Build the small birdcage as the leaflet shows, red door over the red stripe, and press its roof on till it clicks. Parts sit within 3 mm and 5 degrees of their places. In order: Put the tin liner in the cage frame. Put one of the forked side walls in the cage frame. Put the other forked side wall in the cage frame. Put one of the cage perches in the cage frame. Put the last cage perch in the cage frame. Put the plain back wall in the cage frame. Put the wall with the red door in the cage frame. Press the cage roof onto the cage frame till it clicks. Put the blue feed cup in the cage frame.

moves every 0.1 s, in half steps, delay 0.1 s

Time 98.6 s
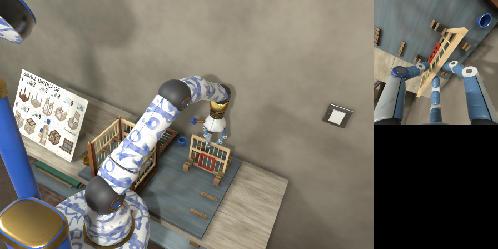C540 R547729493499600499545501589029t500477647i520511646m480511647e503631435

hold
Rt500509501i495497500m505498500
Rt500511499
Rt500512498m504498500
Rt500515495
Rt500515495
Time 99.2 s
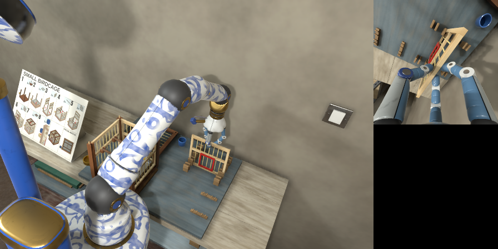C540 R547729493499600499545501589017t500487646i516509647m484509647e503631435

Rt500514495i498498500m501498499
Rt500515493i498495499m502495498
Rt500515492i498491498m502491497
Ri498488497m503488497
Ri497486496m504486496
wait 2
R500480500
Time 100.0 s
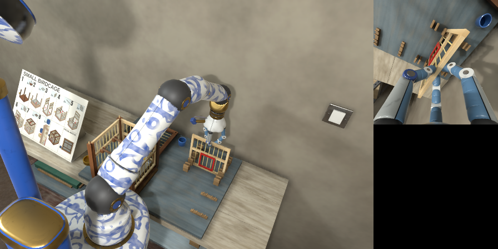C540 R547729493499600499545501589014t500492646i515511647m485511647e503631435

R500460500
R497438499
R491426496
R473418485
R452416472
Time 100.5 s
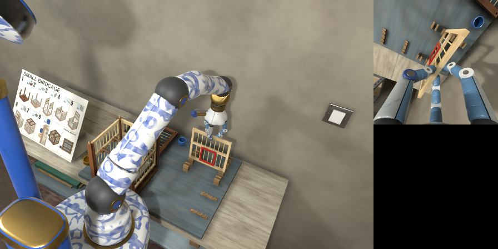C540 R547718492499600499545501589014t500492646i515511647m485511647e500627432

R438416464
R434418462
R433418460
R431420459
R427422457
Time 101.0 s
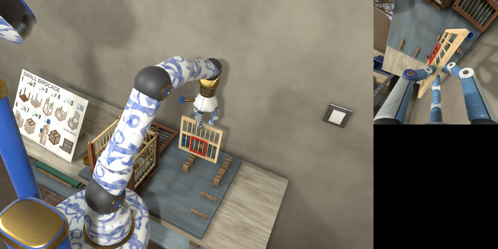C540 R532697484500600500545500589014t500492646i515511647m485511647e486612420

R423426459
R420430461
R415434461
R409442462
R404450465
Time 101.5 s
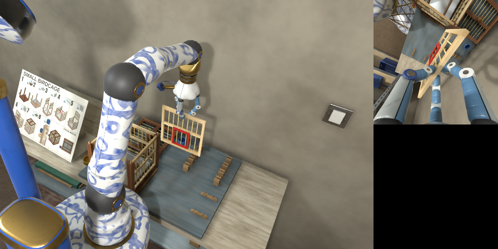C540 R512678474500600500545500589014t500492646i515511647m485511647e471603404

R399460468
R395468473
R392476477
R391482479
R390490480
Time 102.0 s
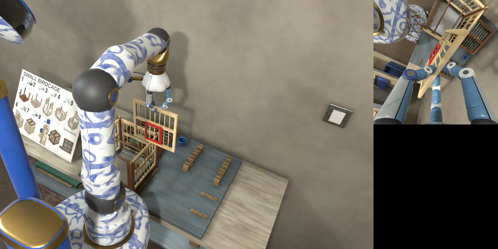C540 R485667467500600500545500589014t500492646i515511647m485511647e458601390

R388496481
R389504483
R395512486
R412520491
R433524492
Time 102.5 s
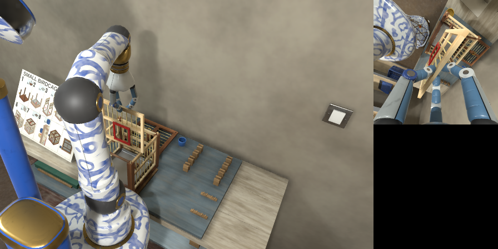C540 R457667462500600499545501589014t500492646i515511647m485511647e453601381

R459528496
R477526497
R493516500
R497506499
hold
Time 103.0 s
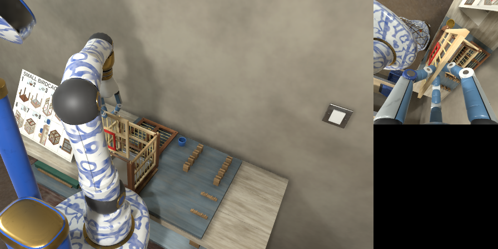C540 R447673461500600499545501589014t500492646i515511647m485511647e452601381

hold
hold
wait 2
R500508500502500499500
R501518497503502498500
R501520497
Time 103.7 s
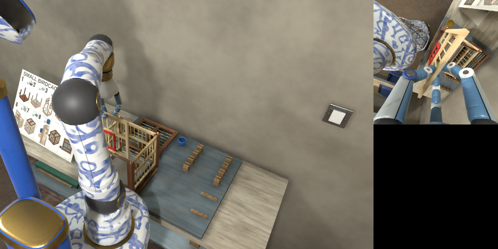C540 R447675461500600500545500589014t500492646i515511647m485511647e452601380

R500516500
R500510500
R500504500
hold
hold
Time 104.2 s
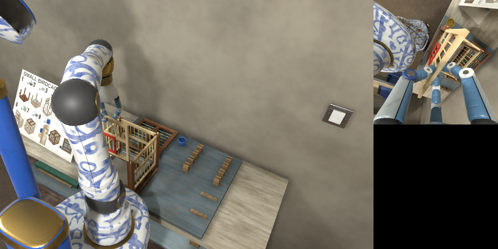C540 R447678461500600501546499589014t500492646i515511647m485511647e452601380

hold
hold
hold
R498500501
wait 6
R500502500
R500506500
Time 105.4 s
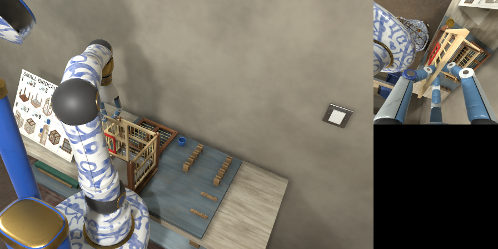C540 R446678461500600501546499589014t500492646i515511647m485511647e452601380

R500510500
R500514500
R500528500501498502500
R500542500
R502552499
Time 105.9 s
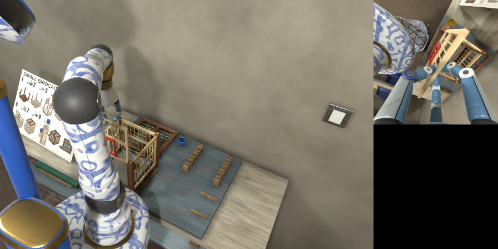C540 R446683461499600501545500589014t500492646i515511647m485511647e452601381

R502558499
R502570499
R502580499
R500586500
R499586498
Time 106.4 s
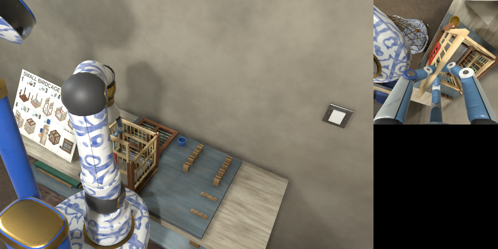C540 R447701461499600500545500589014t500492646i515511647m485511647e455601387

R499584498
R502580499
R500564500
R500546500
R500524500
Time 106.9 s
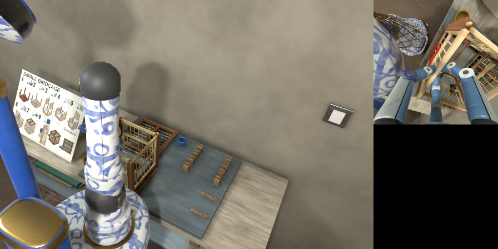C540 R447721461499600500545500589014t500492646i515511647m485511647e460602401

R502512499
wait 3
Rt500511494i500498500m500498500
Rt500504498i500499500m500499500
Rt500499500i501500500m499500500
Rt500498500
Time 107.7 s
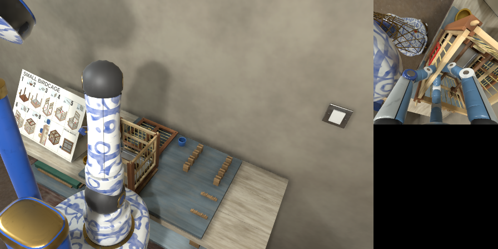C540 R447724461499600501545499589015t500492646i516512648m485512647e460603404

Rt500498500i502500500m498500500
R500500500t500498500i503500500m497500500
Rt500493500i506502500m494502500
Rt500485499i508503499m491503499
Rt500488500i506502499m493502499
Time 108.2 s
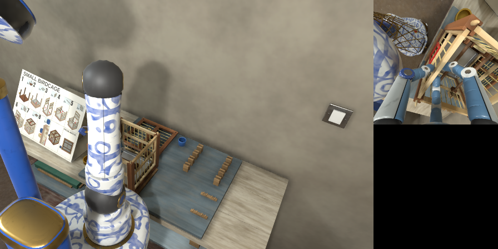C540 R447724461499600501545499589025t500486647i520513648m481513647e461603404

Ri502500499m497500499
Ri499498500m501499500
Ri497498500m503498500
hold
R501500502
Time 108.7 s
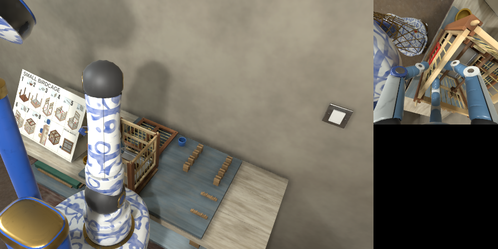C540 R447724461499600501545499589034t500476647i522513647m478513646e461603404

R502500503
R502500503
R502500503
hold
hold
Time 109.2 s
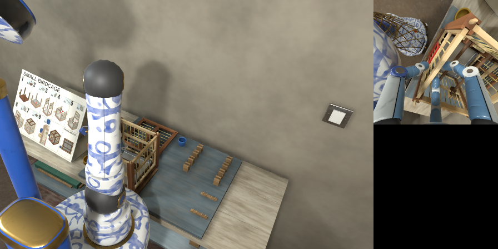C540 R447724461499600501545499589032t500476647i521512647m479512646e461603405

hold
R500482500t500494500i505503500m495503500
R501464502
R505450513
R511448528
R525452555
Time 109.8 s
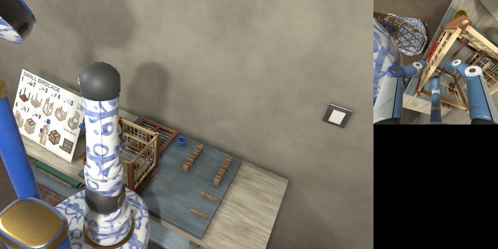C540 R447717462499600501545499589043t500470647i525515647m475515646e459602401

R536462579
R543472595
R543482600
R541492599
R541502599e540534583
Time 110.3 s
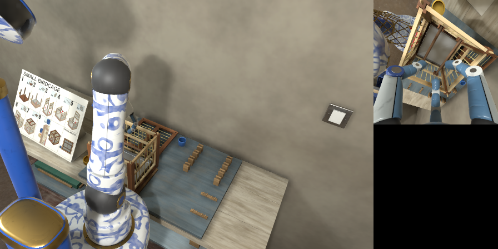C540 R456708482499600500545500589044t500470647i526515647m474515646e465605412

R541512599
R540522599500500500500
R535532597
R533542594
R533552590
